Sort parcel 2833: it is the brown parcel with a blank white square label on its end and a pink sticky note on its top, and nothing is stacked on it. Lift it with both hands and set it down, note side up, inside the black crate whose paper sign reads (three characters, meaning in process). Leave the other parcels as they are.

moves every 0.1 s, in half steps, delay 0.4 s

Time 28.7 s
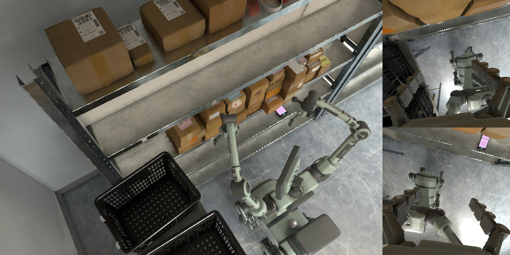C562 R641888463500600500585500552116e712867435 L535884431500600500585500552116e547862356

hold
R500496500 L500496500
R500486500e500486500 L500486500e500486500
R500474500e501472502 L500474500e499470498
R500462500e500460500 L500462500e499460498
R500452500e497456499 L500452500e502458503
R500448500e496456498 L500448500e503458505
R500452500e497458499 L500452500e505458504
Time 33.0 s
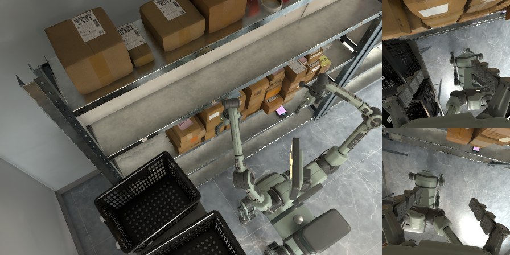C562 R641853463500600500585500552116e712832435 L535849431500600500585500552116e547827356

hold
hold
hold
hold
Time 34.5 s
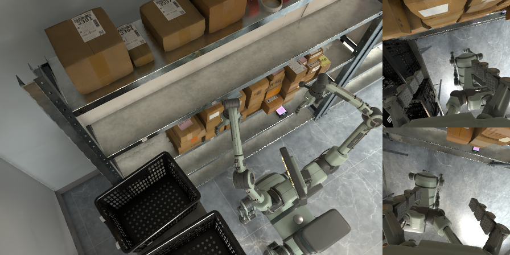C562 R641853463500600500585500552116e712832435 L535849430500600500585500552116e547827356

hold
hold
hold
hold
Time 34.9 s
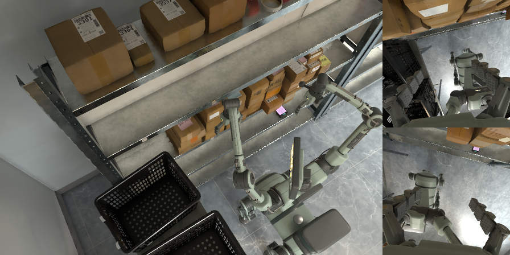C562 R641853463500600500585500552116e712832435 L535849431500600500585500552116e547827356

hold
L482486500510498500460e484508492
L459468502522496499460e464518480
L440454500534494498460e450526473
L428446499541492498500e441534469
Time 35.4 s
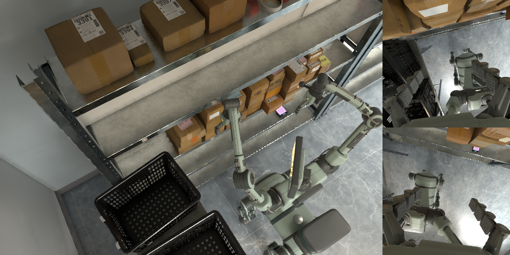C562 R641853463500600500585500552116e712832435 L535849430500600500585500552116e547827356

L420442495543490500460e441540469
L418442491543490500460e448538472
L420444491543488498460
L420444491543488498460
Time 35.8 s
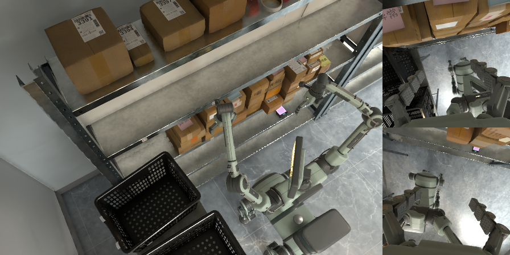C562 R641853462500600500585500552116e712832435 L525841431501598520584489554108e540831353

L419442489544488502460
L419442489544488502460e471528474
L420442491546488501470e472528476
L418444493546488501500e474530479
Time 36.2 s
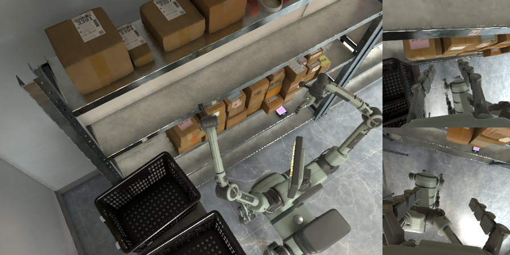C562 R641853462500600500585500552116e712832435 L505826429499584554578467553045e528839345

L420442491544488502500e470532489
L418440491544486502500e472532495
L418442491546486501500
L418444491546486501500
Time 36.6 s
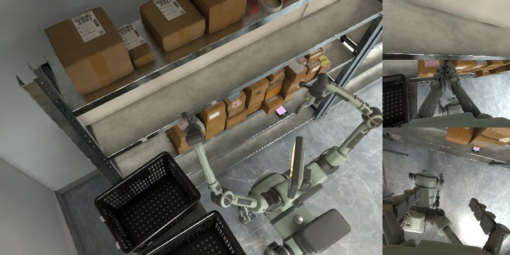C562 R641853463500600500585500552116e712832435 L487813426492561579574450546000e523845340

L417442489546486501500
L417444489546486501500
L417444487548484501500
L414446486549482500500
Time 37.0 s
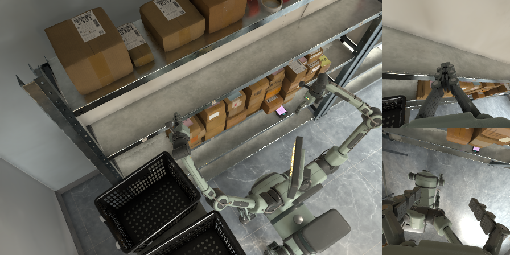C562 R641853462500600500585500552116e712832435 L468800424483532593570437534000e517851339

L414448484549482500500
L414450484551482500500
L415448482553478497500
L417446479553474497500
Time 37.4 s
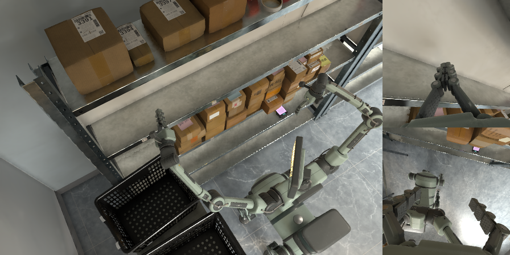C562 R641853462500600500585500552116e712832435 L449788421472498596567428518000e513857339

L424444475551470498500
L430444474550468496500
L438448474552468493500
L447456476552468493500
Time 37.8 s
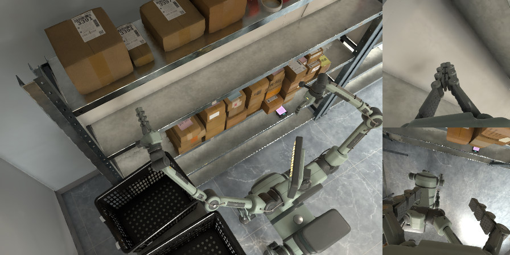C562 R641853462500600500585500552116e712832435 L430777416457463582564423499000e510861343

L455472478550468496500
L462486478549468496500e522474554
L473498482540474496500e522480554
L485506487530480497500e515492552
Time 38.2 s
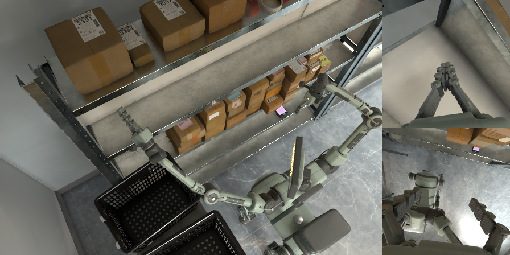C562 R641853462500600500585500552116e712832435 L416766409438440551563424485000e511860352

L491508496516490498500
hold
hold
hold
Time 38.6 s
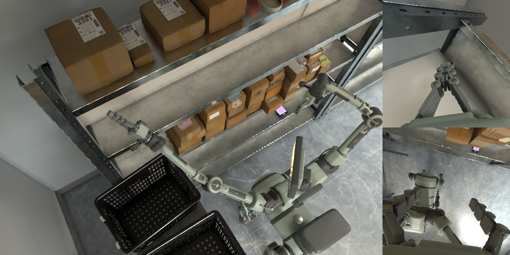C562 R641853462500600500585500552116e712832435 L409765404430431518565428475000e514857363

hold
hold
hold
L502498500502500500500
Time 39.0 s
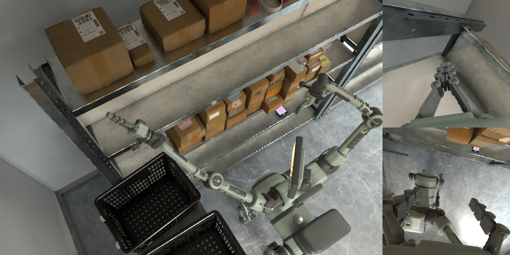C562 R641853462500600500585500552116e712832435 L409766404430431515565428475000e515857365

L503496497506504499500
L505492497510508498500
L506490490514510497500
L508486490516512498500
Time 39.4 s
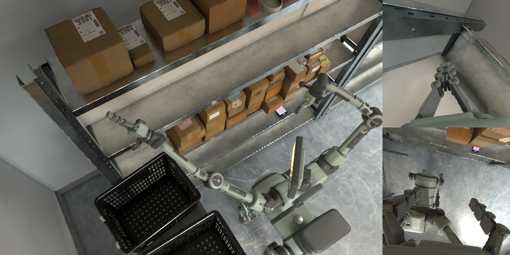C562 R641853462500600500585500552116e712832435 L409766404430431515565428474000e515857365

L509484485520514499500
L511482485526518498500
L512480481530522495500
L513478478532524496500
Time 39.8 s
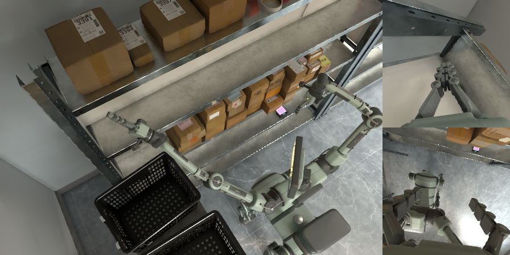C562 R641853462500600500585500552116e712832435 L410763402429431514561430462000e515856364

L512476474536526495500
L514476472540528494500e505496503
L515476470542532496500e502498500
L512476466546534495500e503494497
